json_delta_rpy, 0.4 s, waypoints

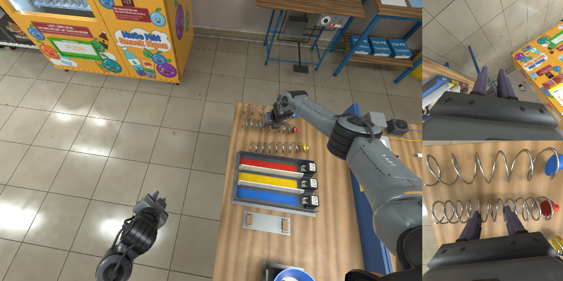R 528 -551 57, 19 -15 -97, -51 -86 3, 51. L 418 66 220, 52 -25 -82, 85 25 46, 24. Base. Camera 214 -30 940, 39 -22 -90, -49 -87 0

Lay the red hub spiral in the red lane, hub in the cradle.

{"right": {"position": {"x": -9.7, "y": 6.3, "z": 64.2}, "rotation": {"roll": -0.1, "pitch": 0.0, "yaw": -0.1}, "grip": 0.47}, "left": {"position": {"x": -0.1, "y": 0.1, "z": 0.3}}}
